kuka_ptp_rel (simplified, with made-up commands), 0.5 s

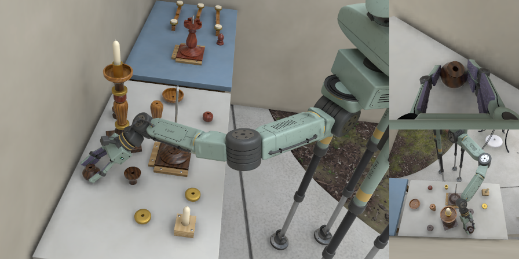R joints -24 93 109 78 138 57 -96, 995 -102 27, 77 13 -62, 25 -96 11, 57. Torso joints 602. Camera 893 771 978, -20 -72 -66, -98 21 7

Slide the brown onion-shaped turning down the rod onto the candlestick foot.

PTP_REL {A1 -2.43, A2 4.22, A3 -1.86, A4 3.02, A5 -4.11, A6 0.85, A7 2.53}
GRIP(47.9)
SET_torso({t1 1.5})
